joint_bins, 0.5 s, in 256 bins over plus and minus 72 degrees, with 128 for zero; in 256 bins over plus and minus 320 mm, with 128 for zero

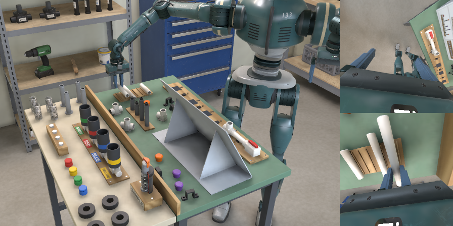R joints 97 110 -129 71 -82 59 94, 145 -706 62, -1 0 -100, 72 -69 -1, 20. L joints -35 130 43 118 120 -77 50, 383 242 344, 0 0 -100, 0 -100 0, 110. Torso joints 492. Base. Camera 1797 52 997, -82 -24 -52, -29 96 1

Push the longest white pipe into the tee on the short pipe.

117 142 160 157 115 149 113 0 128 128 128 128 128 128 128 255 129 128 128 128
